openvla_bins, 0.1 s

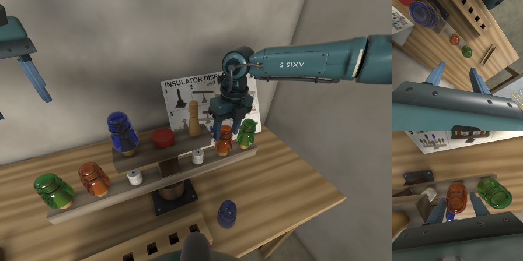R 90 7 518, -3 76 64, 89 -27 37, 57. L -300 -48 292, 0 77 64, -60 51 -61, 59. Base. Head 0 40. Camera 534, 0 -76 -64

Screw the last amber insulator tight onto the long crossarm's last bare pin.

127 128 128 130 102 106 131 128 128 128 128 128 128 136 128 128 128 128 128
